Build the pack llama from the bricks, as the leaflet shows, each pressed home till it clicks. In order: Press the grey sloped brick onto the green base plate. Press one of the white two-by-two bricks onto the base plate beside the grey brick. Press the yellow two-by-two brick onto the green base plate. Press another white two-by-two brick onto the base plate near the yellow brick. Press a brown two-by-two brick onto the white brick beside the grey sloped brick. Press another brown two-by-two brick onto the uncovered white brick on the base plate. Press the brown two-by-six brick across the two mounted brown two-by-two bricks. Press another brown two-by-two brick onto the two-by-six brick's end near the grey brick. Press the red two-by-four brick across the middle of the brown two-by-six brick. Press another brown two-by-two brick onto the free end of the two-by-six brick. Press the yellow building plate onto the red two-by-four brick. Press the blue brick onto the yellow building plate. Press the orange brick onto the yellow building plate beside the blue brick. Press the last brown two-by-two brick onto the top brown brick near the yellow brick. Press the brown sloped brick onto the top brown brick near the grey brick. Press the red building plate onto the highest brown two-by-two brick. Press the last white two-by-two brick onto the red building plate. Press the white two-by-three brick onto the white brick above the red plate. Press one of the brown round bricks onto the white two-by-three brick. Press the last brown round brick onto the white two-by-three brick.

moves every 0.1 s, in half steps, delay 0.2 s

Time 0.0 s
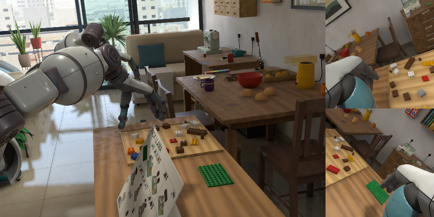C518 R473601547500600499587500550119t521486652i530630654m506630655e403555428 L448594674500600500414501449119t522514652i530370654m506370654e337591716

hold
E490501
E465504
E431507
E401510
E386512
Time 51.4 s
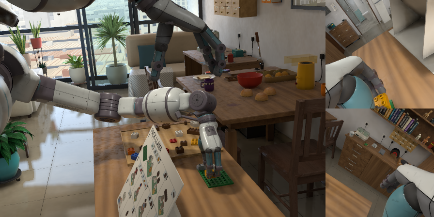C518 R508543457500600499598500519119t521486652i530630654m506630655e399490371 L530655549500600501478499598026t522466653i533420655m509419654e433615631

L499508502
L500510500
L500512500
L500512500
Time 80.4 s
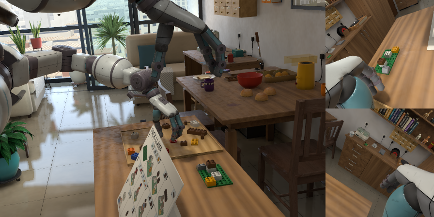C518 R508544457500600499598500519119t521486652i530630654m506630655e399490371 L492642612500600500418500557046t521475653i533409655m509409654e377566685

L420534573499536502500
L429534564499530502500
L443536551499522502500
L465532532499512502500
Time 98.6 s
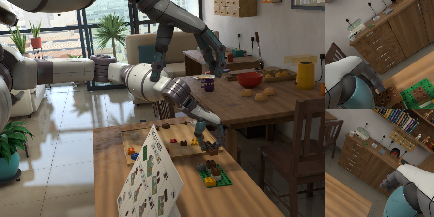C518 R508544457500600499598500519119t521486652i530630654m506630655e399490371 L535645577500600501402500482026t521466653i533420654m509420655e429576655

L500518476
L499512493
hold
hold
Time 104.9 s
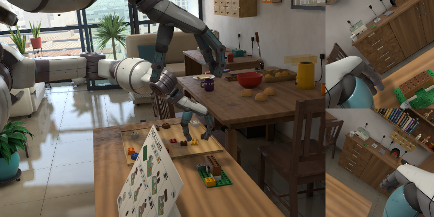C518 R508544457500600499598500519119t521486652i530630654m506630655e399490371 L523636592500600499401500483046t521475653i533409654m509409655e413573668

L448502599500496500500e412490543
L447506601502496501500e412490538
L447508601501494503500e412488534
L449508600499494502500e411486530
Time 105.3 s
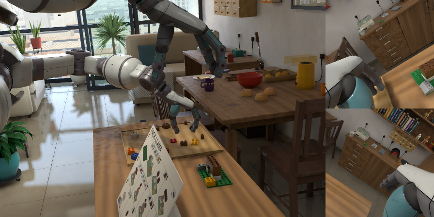C518 R508544457500600499598500519119t521486652i530630654m506630655e399490371 L512636612500600499402500480046t521475653i533409654m509409655e394570679

L449512600500494500500e410486527
L448516599
L448516599500496500500
L450516598500494500500
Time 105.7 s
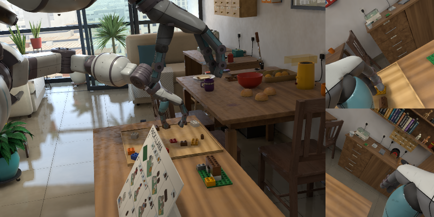C518 R508544457500600499598500519119t521486652i530630654m506630655e399490371 L500638633500600499403500476046t521475653i533409654m509409655e375568685

L448524597
L448526597502496501500
L448528597502494501500
L452530595500494500500
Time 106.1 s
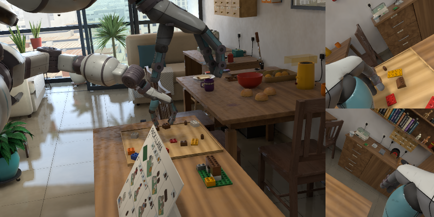C518 R508544457500600499598500519119t521486652i530630654m506630655e399490371 L490642654500600500404500473046t521475653i533409654m509409655e358566688

L457534584
L464536567500498500500
L477534545
L489526524
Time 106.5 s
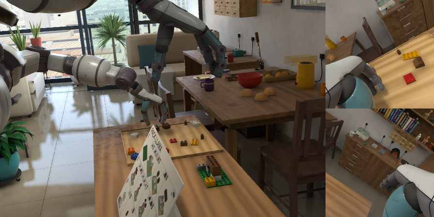C518 R508544457500600499598500519119t521486652i530630654m506630655e399490371 L479648673500600500405500470046t521475653i533409654m509409655e345564689

L496516509
hold
L500502500
hold
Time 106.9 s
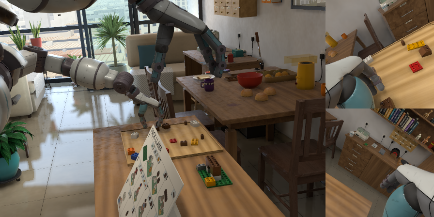C518 R508544457500600499598500519119t521486652i530630654m506630655e399490371 L476653680500600500405500469046t521475653i533409654m509409655e342564689

hold
L500506500
L500514500
L500528500
L501540498
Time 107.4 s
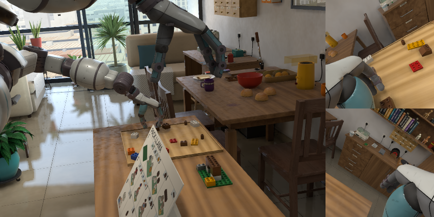C518 R508544457500600499598500519119t521486652i530630654m506630655e399490371 L476654680500600500405500469046t521475653i533409654m509409655e343564689

L501542498
L500530500
L499516502e506496501
hold
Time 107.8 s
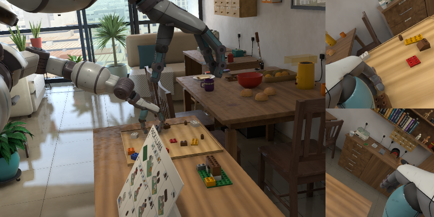C518 R508544457500600499598500519119t521486652i530630654m506630655e399490371 L476661679500600500405500470046t521475653i533409654m509409655e345566689

hold
hold
Lt500499500
L502500501t500496500i500503500m500504500
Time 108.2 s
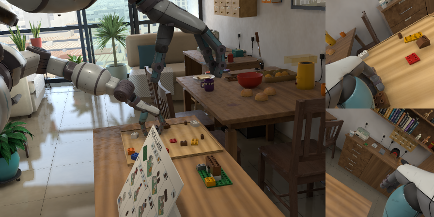C518 R508544457500600499598500519119t521486652i530630654m506630655e399490371 L476663680500600500405500469046t521475653i533409654m509409654e346566689

Lt500495500i500504500m500505500
Li500504500m500505500
Lt500497500i500504500m500505500
Lt500497500i500504500m500505500
Lt500497500i500504500m501505500
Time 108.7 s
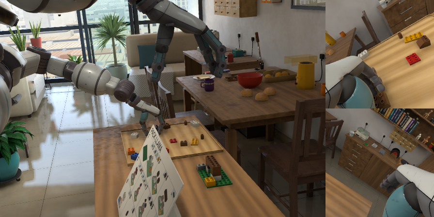C518 R508544457500600499598500519119t521486652i530630654m506630655e399490371 L476663680500600500405500469037t521470653i533413654m509414654e346566689

Lt500497500i500504500m501505500
Lt500497500i500504500m500502500
Lt500501500i500504500m500499500
L500500500t500496499i500501499m500503499
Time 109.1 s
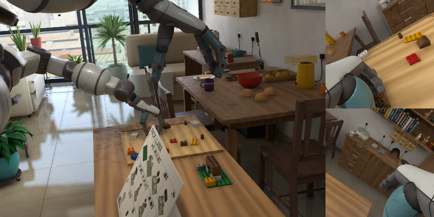C518 R508544457500600499598500519119t521486652i530630654m506630655e399490371 L476663680500600500405500469030t521468653i533418655m509419655e346566689

Lt501486497i499505498m499508497
Lt502475493i499510497m499512495
L500498500t503473492i499512497m499513495
L501490498t502474492
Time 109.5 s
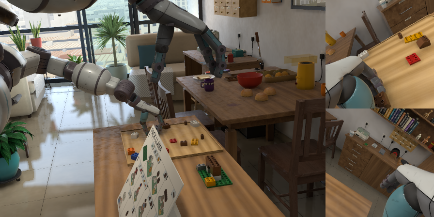C518 R508544457500600499598500519119t521486652i530630654m506630655e399490371 L476663680500600500405500469028t521468653i533419654m509420654e346566689

L506482492
L517478468i498512496
L530478444
L543478421500502500500
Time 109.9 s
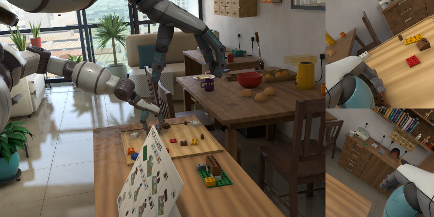C518 R508544457500600499598500519119t521486652i530630654m506630655e399490371 L477661679500600500405500469026t521466653i534420654m509420654e346565689

L551478409500504500500
L553476404500504500500
L552478403499504502500
L553478405499506502500e576512489
